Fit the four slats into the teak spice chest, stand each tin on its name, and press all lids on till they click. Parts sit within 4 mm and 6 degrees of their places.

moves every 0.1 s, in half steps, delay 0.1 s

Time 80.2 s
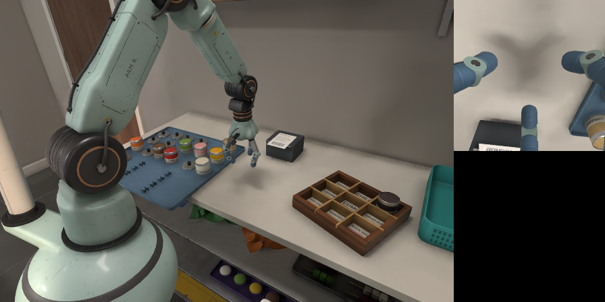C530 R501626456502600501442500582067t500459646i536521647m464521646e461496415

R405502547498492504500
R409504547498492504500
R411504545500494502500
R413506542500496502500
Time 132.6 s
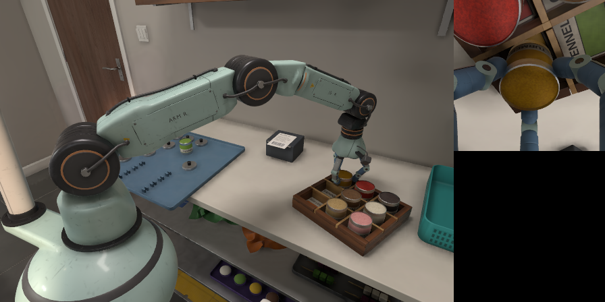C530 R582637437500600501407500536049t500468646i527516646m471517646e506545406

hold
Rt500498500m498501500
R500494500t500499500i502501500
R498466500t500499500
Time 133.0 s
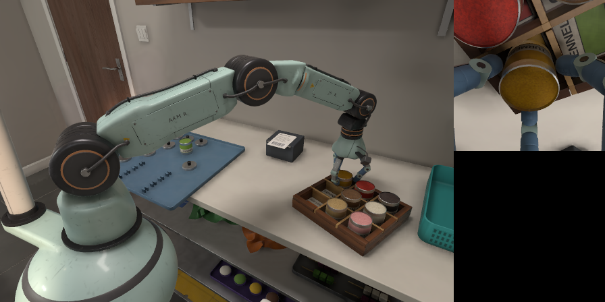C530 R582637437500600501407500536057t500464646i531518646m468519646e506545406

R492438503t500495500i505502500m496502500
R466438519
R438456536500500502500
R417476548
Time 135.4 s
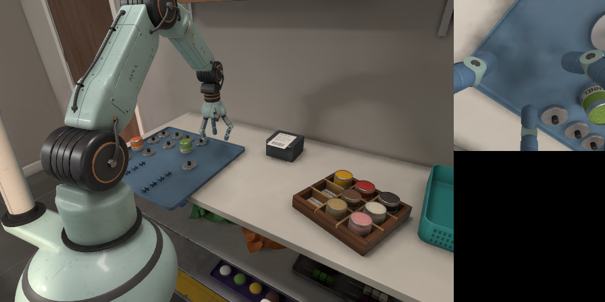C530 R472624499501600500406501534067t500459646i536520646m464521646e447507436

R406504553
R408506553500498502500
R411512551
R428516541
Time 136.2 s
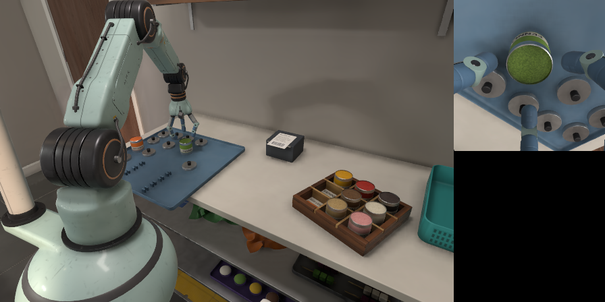C530 R443628515500600499406500533067t500459646i536520646m464521646e434515445

hold
R500504500
R500526500t500507499i491495499m509495498
R502548498t500504500i496498500m504498500
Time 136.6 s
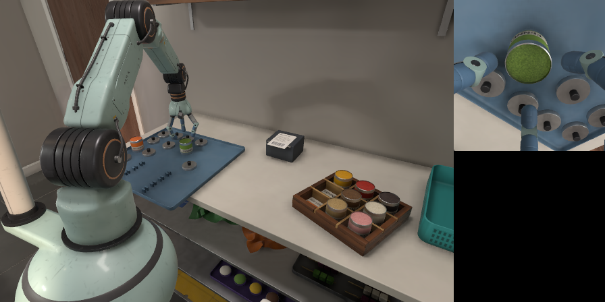C530 R442629515500600500406500533067t500459646i536520646m464521646e434515445

R502550500502500500500t500504501i496498501m504498501
R500536500t500503501i497499501m503499501
R500518498t500504501i497498501m504498501
R500506500t500505500i496498500m505497500
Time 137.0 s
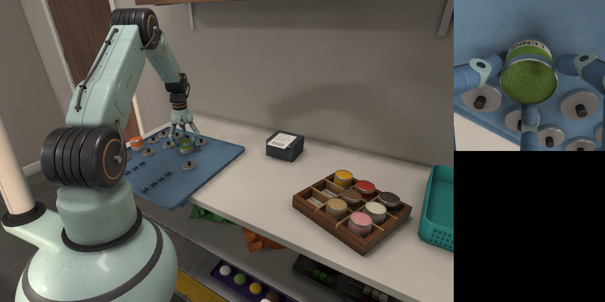C530 R443638515500600500406500533056t500464647i531518647m469518647e435519448

Rt500505500i496497500m500499500
Rt500506498i492496497m508495497
R500498500t500517493i478488490m522487490
R502478498t500527488i467481481m535480480
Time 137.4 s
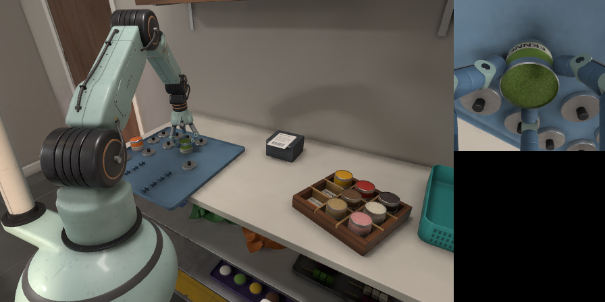C530 R443639515500600501406500533050t500467647i528517647m471517647e435520449

R509456493t500530486i464479478m537479477
R532446477
R558448460
R576462447t500528487
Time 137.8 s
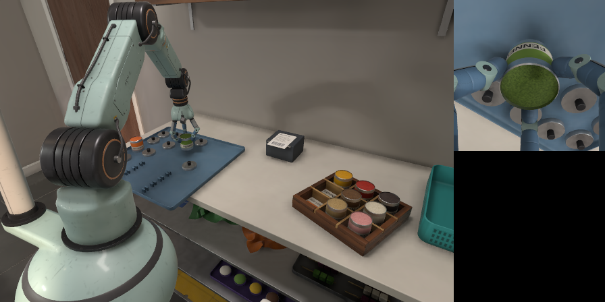C530 R446631513500600501406500533047t500469646i527516646m472516646e436514445

R582474440498502500500
R584484440
R586488440
R588492438
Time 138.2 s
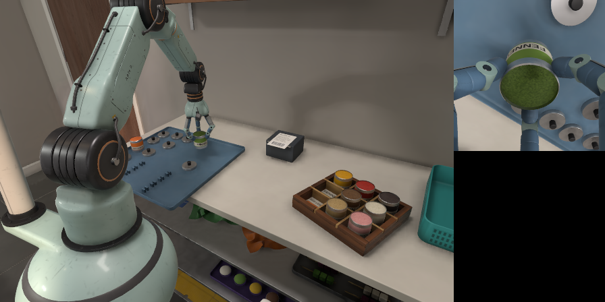C530 R463625501500600500406499534047t500469646i527515646m472516646e444506436

R587494438
R584496440
R586498440
R586498440
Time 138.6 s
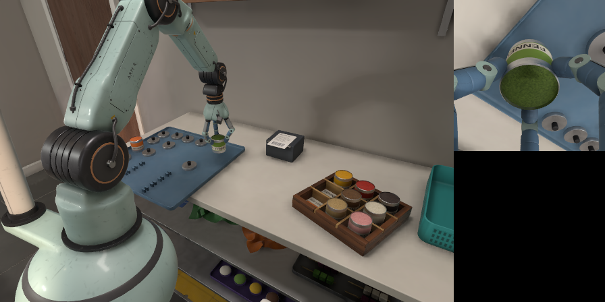C530 R482623487499600500406499534047t500469646i527515646m472516646e453503429

R586500440498502498500
R587500438
R585500438
R587500438
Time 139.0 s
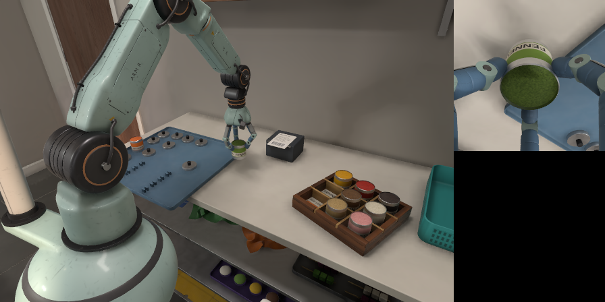C530 R501623474500600500406500535047t500469646i527515646m472516646e462502423

R586500440
R586498440
R587498438498502500500
R587500438
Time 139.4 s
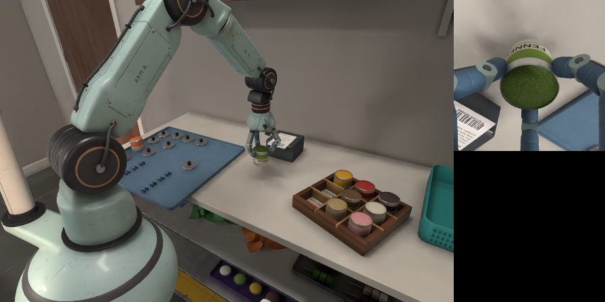C530 R520623461500600500406500535047t500469646i527515646m472516646e471504417

R586500440i464481479
R587500438
R586500440
R584502440
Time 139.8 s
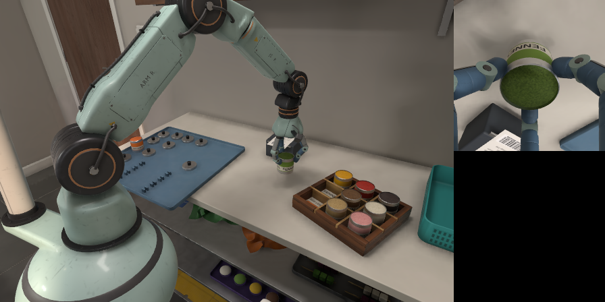C530 R540623447499600500407499536047t500469646i527516646m472516646e481508411

R584504440
R584504440
R578506445
R558510458
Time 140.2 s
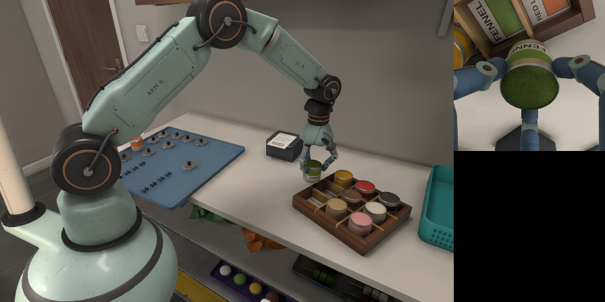C530 R558624434499600500407499536047t500469646i527516646m472516646e491515405

R539512472500502498500
R519508486
hold
R500500500
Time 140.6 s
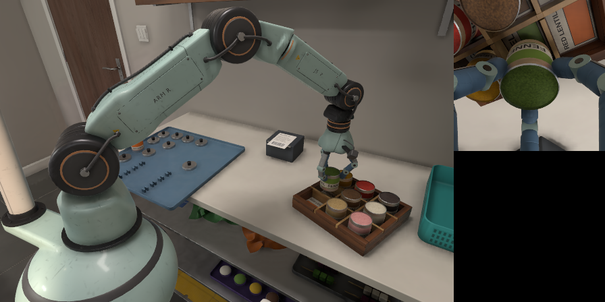C530 R568626427499600500407500536047t500469646i527516646m472516646e496521402

hold
R500502500
R500514500502500500500
R502526500
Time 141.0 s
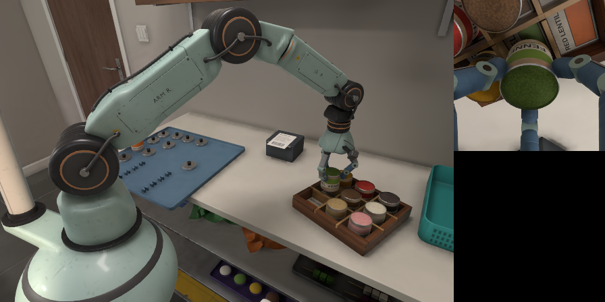C530 R568627427500600500407500536047t500469646i527516646m472516646e496521402

R502534500502500502500
R500534500
R500530500
R500520500t500522491i472485486m529483485
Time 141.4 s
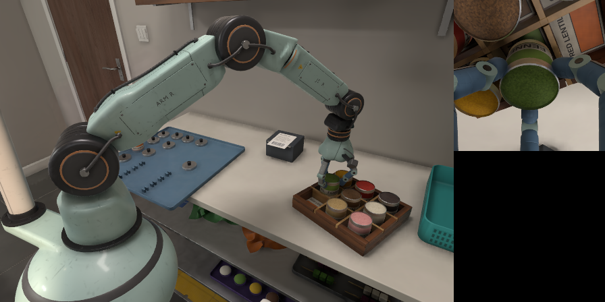C530 R568633427499600501407498536047t500469646i527516646m472516646e499525402

R500512500t500508498i490494497m511494497
R500506500t500499500i501500500m499500500
Rt500497500i502501500m497501500
Rt500495500i504502500m496502500
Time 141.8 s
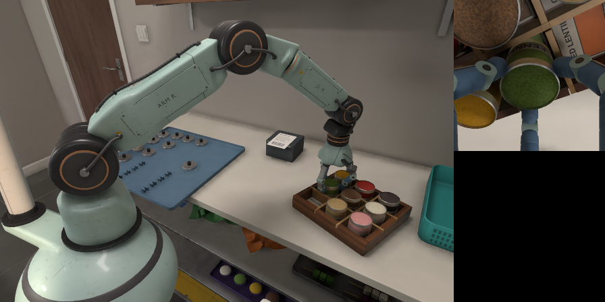C530 R568636427499600501407498536049t500468646i528516646m471517647e500526402

hold
Rt500498500
R500494500t500498500i502501500
R498466502
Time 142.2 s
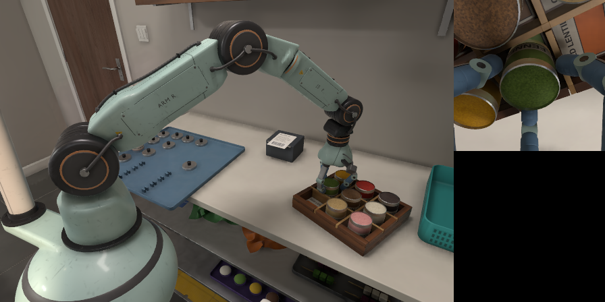C530 R568637427499600501407498536057t500464646i531518646m468519647e500526402

R491440505t500495500i504502500m496502500
R466440519i504502500
R436456534
R415476546
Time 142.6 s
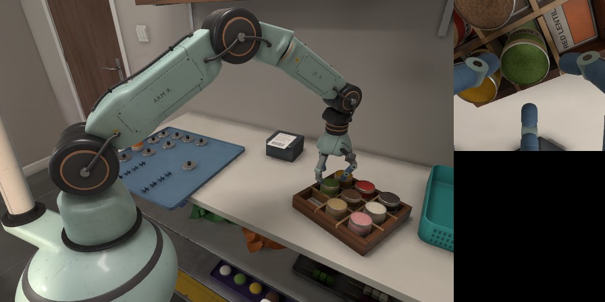C530 R563626430499600501407499536065t500459646i535520646m465520647e492516403

R407492551
R404500553500498500500
R404500553
R404500553
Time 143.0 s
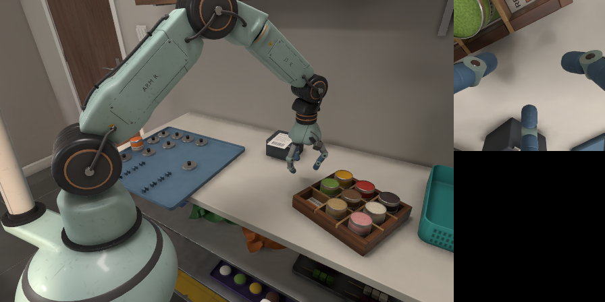C530 R543624441500600501407500536067t500459646i536521646m464521646e481506409

R404500553
R402500553
R405500551
R407500551
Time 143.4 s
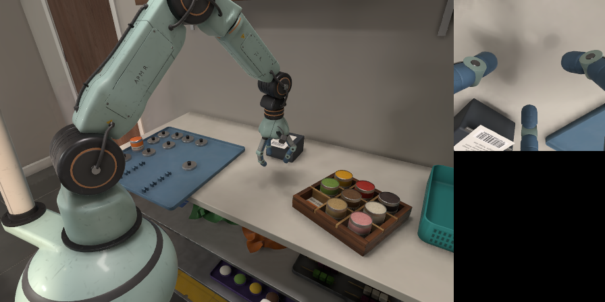C530 R524624451500600501407500536067t500459646i536521646m464521646e472502413

R404500553
R404500553
R404500553
R404500553500498502500
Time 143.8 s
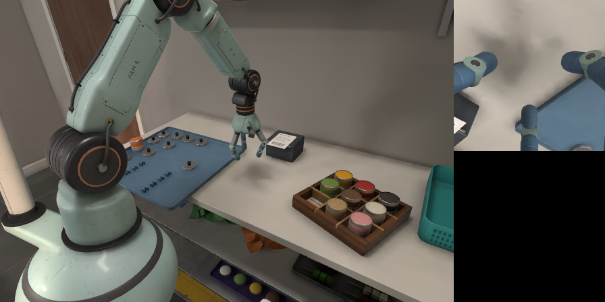C530 R503624462500600501407500536067t500459646i536521646m464521646e462498417

R404500553
R404500553
R404500553
R404500553
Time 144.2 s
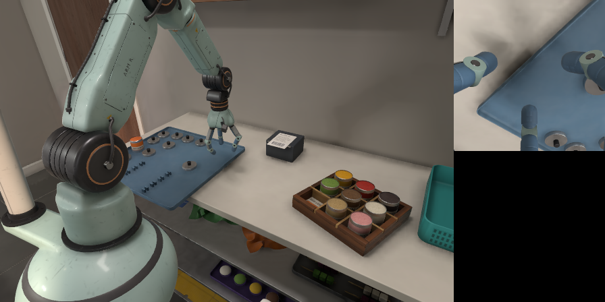C530 R482624474500600500406500535067t500459646i536521646m464521646e452497422

R404500553
R404500553
R404500553
R405500551
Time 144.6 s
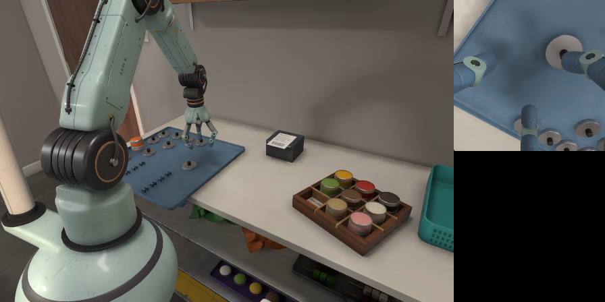C530 R461624486500600500406500535067t500459646i536521646m464521646e443498428

R404500553
R404500553500498502500
R404500553
R405500551
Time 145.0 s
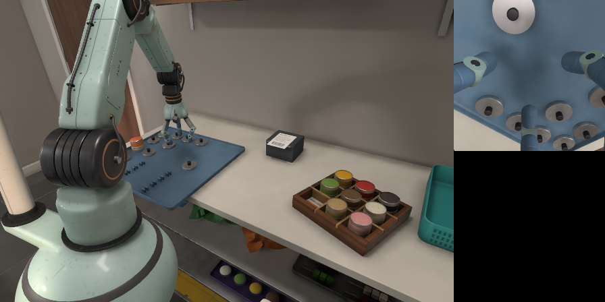C530 R439624497500600500406500535067t500459646i536521646m464521646e433501434

R405502551
R404502553
R406502553
R404504553
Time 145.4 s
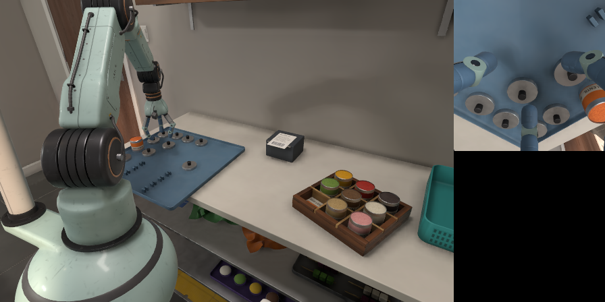C530 R418624509500600500406500534067t500459646i536521646m464521646e423507440

R405504551
R407508551
R413510548
R430516539
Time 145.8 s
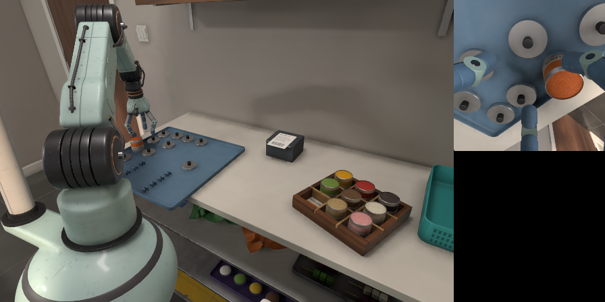C530 R397625520500600500406500534067t500459646i536521646m464521646e412517447

R451518527502498500500
R475512514
R491504505
hold
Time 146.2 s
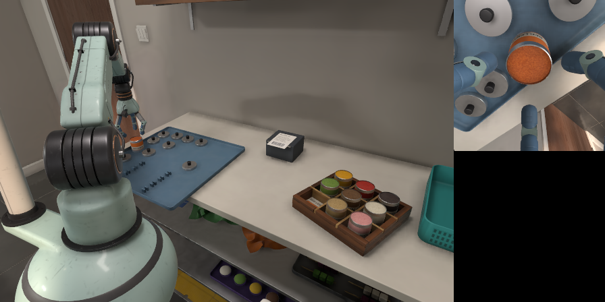C530 R386628526500600500406500533067t500459646i536521646m464521646e406526451

hold
R502526500
R502550500t500506500i492495499m508495499
R502552500t500504500i496498500m504498500
